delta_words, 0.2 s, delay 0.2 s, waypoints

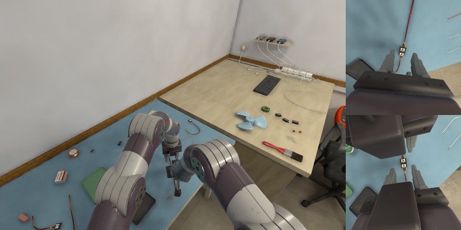R 7 734 477, -12 81 58, 98 1 20, 44. L -8 729 541, -1 100 1, 98 1 21, 44. Base. Camera 821, 0 63 78, 100 0 0

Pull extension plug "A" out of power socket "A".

R left 2 down 2 tipaway 0 L right 3 down 4 near 2 tipright 1 B500501499
